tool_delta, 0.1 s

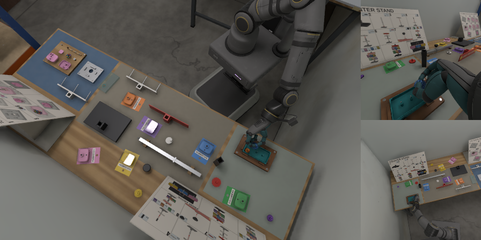R 273 769 151, 11 70 -71, -99 2 -13, 0, tips 14 29 90, 16 46 91, 6 37 56. Base. Camera 1640, -2 95 32, 100 2 0

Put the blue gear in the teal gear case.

R485498516497500503499t501504498i501498498m500501500 B500500500
